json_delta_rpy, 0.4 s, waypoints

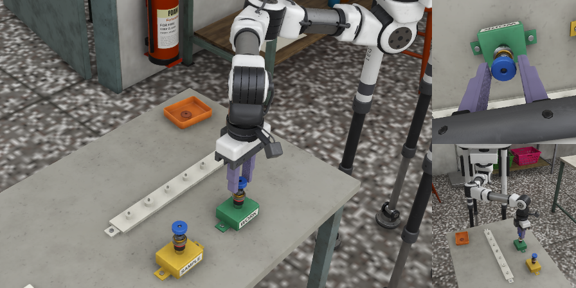R 799 242 99, 1 1 -100, 93 37 1, 34. Base. Camera 1287 1010 909, -38 -68 -62, -89 46 4

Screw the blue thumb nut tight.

{"arm": {"position": {"x": 0.0, "y": -0.4, "z": 0.4}, "rotation": {"roll": -0.9, "pitch": -0.5, "yaw": 52.0}}}
